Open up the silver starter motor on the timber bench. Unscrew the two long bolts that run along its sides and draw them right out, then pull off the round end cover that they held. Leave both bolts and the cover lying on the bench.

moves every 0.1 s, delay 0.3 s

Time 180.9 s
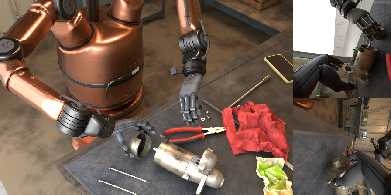C544 R491675382554577466559494580074t510507606i515586604m502601604r488596599e397631425 L531652389529579446550536579058t512496604i517425605m504425605r490425602e519586498

R489502507
R489504508
R488505508
R489503507
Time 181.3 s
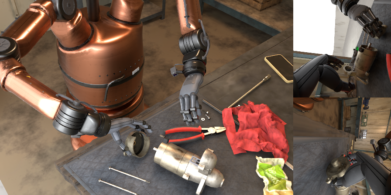C544 R488675383554577466559494580074t509507606i514587604m502601604r488596599e394630426 L531652389529579446550536579058t512496604i517425605m504425605r490425602e519586498

R489501507
R489500507
R489500507
R493500504
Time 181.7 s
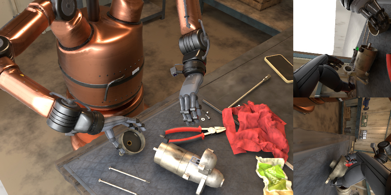C544 R483677386554577466559494580074t509507606i515587604m502601604r488596599e388630428 L531652389529579446550536579058t512496604i517425605m504425605r490425602e519586498

hold
hold
Rt502516499i500486502r500502500
Rt501505500i500495501r500501500
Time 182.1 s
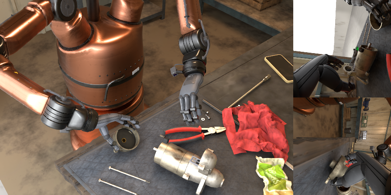C544 R479677389554577466559494580074t510507606i515587604m502601604r488596599e384630430 L531652389529579446550536579058t512496604i517425605m504425605r490425602e519586498

Rt500499500i500501500m500501499r500500499
R500500501t500497500i500503500m500503498r500502498
Rt500495499i500501500m500506496r500505496
Rt503481496i501513493m501508492r501513490
Rt503473492i502521485m501509490
Rt502481494i502515489m501505493
Rt500491495i502506495m501503495r500503497
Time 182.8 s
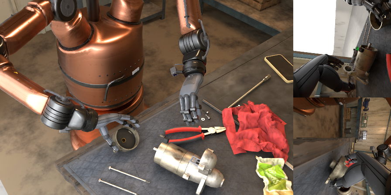C544 R479677389554577466559494580081t509504605i515590603m502604602r488599597e384630430 L531652389529579446550536579058t512496604i517425605m504425605r490425602e519586498

Rt500498498i501497502m500500498r500502499
Rt501500499i501494505m500497501
Rt501501500i500492506m500493504r500499501
Rt502500501i500494505m500491507r500496503
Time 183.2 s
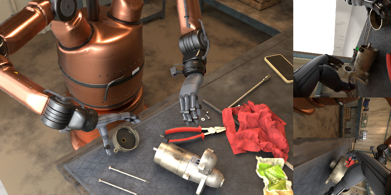C544 R479677389554577466559494580081t512480599i517608592m503611592r489610588e384630430 L531652389529579446550536579058t512496604i517425605m504425605r490425602e519586498

Ri500496503m500491507r500493505
Rr500493506
Rt499500499r500493505
Rr500494504
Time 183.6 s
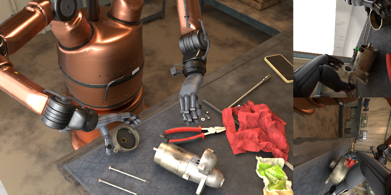C544 R479677389554577466559494580081t513480598i517600598m503605595r489610589e384630430 L531652389529579446550536579058t512496604i517425605m504425605r490425602e519586498

hold
Rt500501500
hold
hold
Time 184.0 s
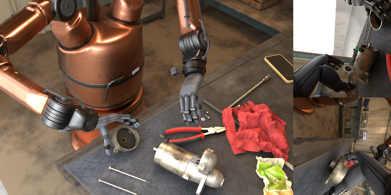C544 R479677389554577466559494580081t513479598i518598599m503599600r489601596e384630430 L531652389529579446550536579058t512496604i517425605m504425605r490425602e519586498

R501494501
R501487502
R500477503
R498470504
R494463505e491487505
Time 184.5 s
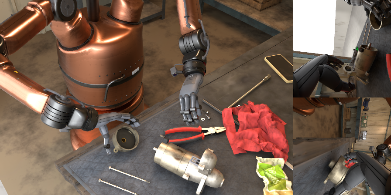C544 R479675389554577466559494580081t513481598i518598599m503599600r489599597e384629430 L531652389529579446550536579058t512496604i517425605m504425605r490425602e519586498

R489458504e487486508
R484457505
R483462507e486482510
R489476505e491493506
